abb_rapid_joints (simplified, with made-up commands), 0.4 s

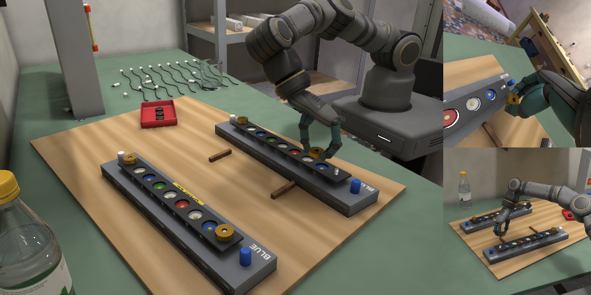R joints 9 63 59 52 -13 83 -89, 515 230 105, 1 -1 -100, -47 88 -1, 21, tips 12 22 104, 18 56 105, 4 55 106. Torso joints 462. Base. Camera 911 654 411, -38 -80 -47, -90 44 -3
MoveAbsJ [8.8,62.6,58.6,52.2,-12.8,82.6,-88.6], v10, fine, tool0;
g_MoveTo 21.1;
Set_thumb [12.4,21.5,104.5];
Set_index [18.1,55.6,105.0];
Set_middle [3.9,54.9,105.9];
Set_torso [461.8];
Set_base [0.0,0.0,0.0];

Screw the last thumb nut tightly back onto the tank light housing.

MoveAbsJ [-3.0,67.8,58.8,39.5,-17.8,102.4,-108.4], v150, fine, tool0;
g_MoveTo 6.2;
Set_thumb [12.8,33.7,101.5];
Set_index [17.5,49.4,103.2];
Set_middle [3.6,49.5,103.5];
